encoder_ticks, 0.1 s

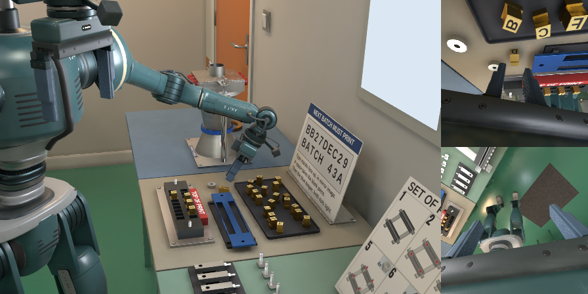R joints 151 41 -119 102 -45 97 -128, 370 -192 520, 0 0 -100, 0 -100 0, 110. L joints -1 63 -4 64 -104 104 0, 243 564 57, -40 -32 -86, 41 -90 15, 29. Torso joints 490. Base. Camera 887 -752 749, -42 82 -38, 89 46 0
3767,2510,697,3208,1539,3152,596,110,2039,2767,2002,2774,865,3232,2043,29,490,0,0,2048

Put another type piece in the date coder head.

3768,2511,696,3210,1539,3152,596,110,2188,2744,1860,2640,860,3265,2139,29,491,0,0,2048
